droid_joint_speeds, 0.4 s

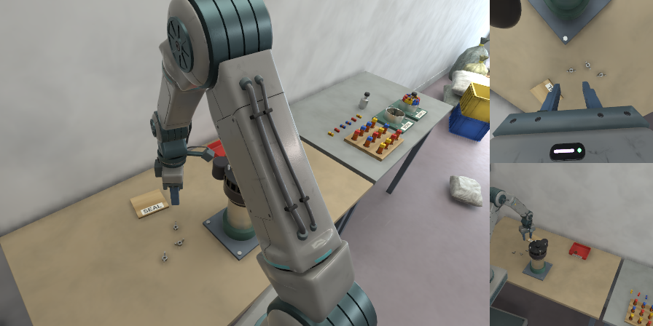R joints 6 34 -10 112 10 36 109, 518 -108 937, -1 1 -100, -76 65 1, 42. Torso joints 579. Base. Camera 65 210 1529, 45 -61 -65, -75 -66 10

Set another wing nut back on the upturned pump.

[0.03, 0.46, 0.07, -0.05, 0.15, -0.41, -0.01, 0.62, 0.001, 0.000, 0.000, 0.000]
